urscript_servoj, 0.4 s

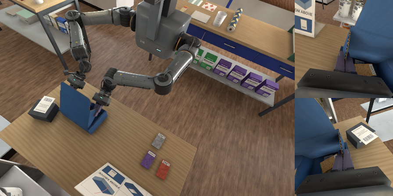R joints 84 51 -94 107 -46 -48 -46, 643 -243 148, 80 -6 -60, -10 -99 -3, 6. L joints 85 4 -98 81 -66 -62 -15, 648 -33 137, 86 7 -51, 10 -99 3, 6. Torso joints 355. Base. Camera 853 360 944, -51 -20 -84, -53 84 12
servoj([1.4745, 0.8931, -1.6413, 1.8710, -0.8037, -0.8445, -0.8085]) # right
rq_move(238) # right
servoj([1.4903, 0.0692, -1.7178, 1.4160, -1.1520, -1.0776, -0.2609]) # left
rq_move(238) # left
set_torso([0.355])
set_base([0.000, 0.000, 0.0000])

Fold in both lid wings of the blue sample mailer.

servoj([1.4498, 0.9839, -1.9661, 1.9582, 0.0482, -0.9560, -1.3869]) # right
rq_move(255) # right
servoj([1.5395, 0.0531, -2.0186, 1.5184, -0.8753, -1.2649, -0.2599]) # left
rq_move(255) # left
set_torso([0.359])
